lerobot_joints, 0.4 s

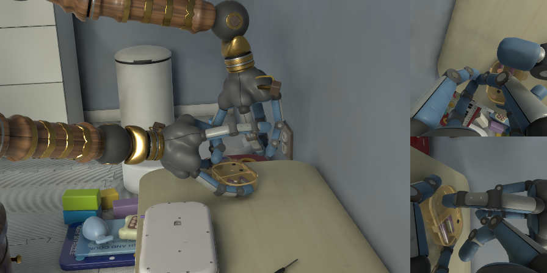R joints 33 30 -95 68 -69 -31 160, 808 35 410, 92 32 -21, 38 -67 64, 191, tips 0 -101 178, -26 0 113, 0 109 179, -93 3 179. L joints -38 55 73 47 -46 -65 59, 861 41 404, 22 -8 -97, -35 -94 0, 1, tips 0 6 175, 16 4 181, 0 -14 179, -103 1 179. Torso joints 64. Camera 653 -1072 846, 7 94 -34, 100 -9 -3
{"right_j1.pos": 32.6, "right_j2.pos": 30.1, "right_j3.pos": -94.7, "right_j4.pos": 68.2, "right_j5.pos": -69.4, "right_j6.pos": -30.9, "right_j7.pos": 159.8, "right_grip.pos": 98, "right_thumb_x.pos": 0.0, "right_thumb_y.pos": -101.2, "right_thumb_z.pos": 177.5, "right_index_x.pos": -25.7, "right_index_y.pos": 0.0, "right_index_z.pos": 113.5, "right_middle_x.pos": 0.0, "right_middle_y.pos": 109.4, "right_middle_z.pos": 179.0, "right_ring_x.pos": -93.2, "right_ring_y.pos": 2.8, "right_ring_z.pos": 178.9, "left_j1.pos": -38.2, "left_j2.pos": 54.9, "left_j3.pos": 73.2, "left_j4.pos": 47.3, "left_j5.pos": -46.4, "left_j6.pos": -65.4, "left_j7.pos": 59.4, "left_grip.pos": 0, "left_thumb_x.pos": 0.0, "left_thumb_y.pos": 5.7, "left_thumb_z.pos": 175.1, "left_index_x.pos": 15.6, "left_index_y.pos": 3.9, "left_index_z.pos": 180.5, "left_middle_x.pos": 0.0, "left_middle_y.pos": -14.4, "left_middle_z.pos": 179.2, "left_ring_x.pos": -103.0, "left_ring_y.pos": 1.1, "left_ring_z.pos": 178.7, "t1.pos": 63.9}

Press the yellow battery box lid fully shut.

{"right_j1.pos": 32.6, "right_j2.pos": 30.2, "right_j3.pos": -94.6, "right_j4.pos": 68.3, "right_j5.pos": -69.2, "right_j6.pos": -30.8, "right_j7.pos": 159.9, "right_grip.pos": 100, "right_thumb_x.pos": 0.0, "right_thumb_y.pos": -112.4, "right_thumb_z.pos": 174.5, "right_index_x.pos": -25.5, "right_index_y.pos": 0.0, "right_index_z.pos": 113.8, "right_middle_x.pos": 0.0, "right_middle_y.pos": 109.4, "right_middle_z.pos": 179.0, "right_ring_x.pos": -95.1, "right_ring_y.pos": 0.8, "right_ring_z.pos": 178.9, "left_j1.pos": -40.1, "left_j2.pos": 53.2, "left_j3.pos": 74.8, "left_j4.pos": 50.3, "left_j5.pos": -42.6, "left_j6.pos": -62.5, "left_j7.pos": 56.4, "left_grip.pos": 0, "left_thumb_x.pos": 0.0, "left_thumb_y.pos": 4.1, "left_thumb_z.pos": 174.1, "left_index_x.pos": 13.2, "left_index_y.pos": 5.9, "left_index_z.pos": 179.3, "left_middle_x.pos": 0.1, "left_middle_y.pos": -14.3, "left_middle_z.pos": 179.3, "left_ring_x.pos": -104.0, "left_ring_y.pos": 0.1, "left_ring_z.pos": 178.7, "t1.pos": 63.1}
